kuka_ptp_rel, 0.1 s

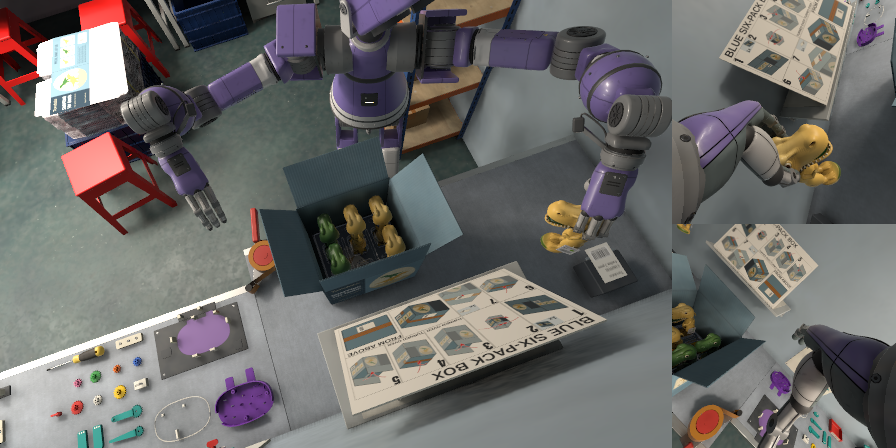R joints 82 61 -19 90 85 -98 -17, 468 -372 1315, 17 0 -99, 81 57 14, 96, tips 15 -36 106, 21 130 107, 4 130 109, -13 131 104. L joints 142 64 -105 72 97 -76 -16, 519 441 1332, 9 21 -97, -94 35 -1, 48, tips 15 -12 124, 21 -72 126, 4 -78 126, -13 -70 122. Torso joints 522. Base. Camera 812 -3 2097, -34 -8 -94, -3 100 -8

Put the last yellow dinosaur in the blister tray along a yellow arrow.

R: PTP_REL {A1 -0.14, A2 0.00, A3 -0.01, A4 0.00, A5 -0.01, A6 0.07, A7 -0.02}
L: PTP_REL {A1 0.02, A2 -2.44, A3 1.67, A4 -1.60, A5 2.55, A6 -1.76, A7 -1.56}
L: GRIP(32.9)
